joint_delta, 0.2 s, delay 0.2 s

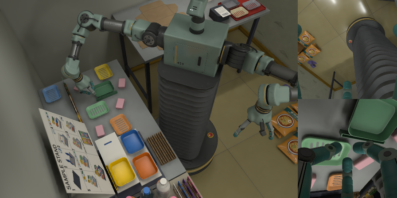R joints 9 93 -43 94 128 -79 -111, 252 -549 91, -18 23 -96, -60 75 29, 22, tips 0 -19 147, 16 9 146, -17 9 147. L joints 113 73 -86 124 -121 137 -41, 344 359 378, 0 0 -100, 72 -70 -1, 142, tips 0 82 147, 71 -41 147, -71 -41 147. Torso joints 454. Base. Camera 1030 209 1419, -52 -25 -82, -38 92 -4

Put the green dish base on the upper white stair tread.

R467503437471462590327501i500500501m500500500 B500500500
